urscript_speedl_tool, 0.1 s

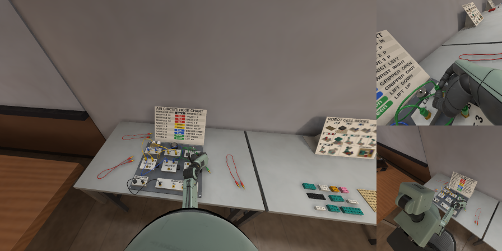R 63 833 551, -28 60 75, 95 9 29, 1, tips 23 42 129, 24 69 132, 8 55 76, -14 51 67. Base. Head 3 44. Camera 889, 0 70 72, 100 0 0

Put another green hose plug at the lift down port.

speedl(in_tool([-0.014, 0.003, 0.010, 0.00, 0.00, 0.00]), a=5)
rq_move(255)
set_thumb([0.006, 0.050, -0.030])
set_index([0.007, -0.040, -0.035])
set_middle([0.000, 0.000, 0.000])
set_ring([0.000, 0.000, 0.000])
set_base([0.000, 0.000, 0.00])
set_head([0.00, 0.00])
